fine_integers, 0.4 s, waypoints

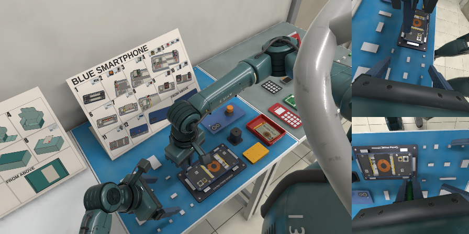R 406 -98 884, 0 0 -100, 5 100 0, 12. L 403 9 867, -16 -62 -76, -97 26 0, 100. Base. Camera 151 191 1525, 46 -48 -75, -77 -64 -7
40579,-9750,88394,-802,-31400,-5,1224,40276,918,86706,15414,-20054,5639,9986,0,0,0

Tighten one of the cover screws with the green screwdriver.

40573,-9750,88294,-14619,-27827,-40,0,40294,922,86690,15420,-20045,5623,9986,8,-1,0
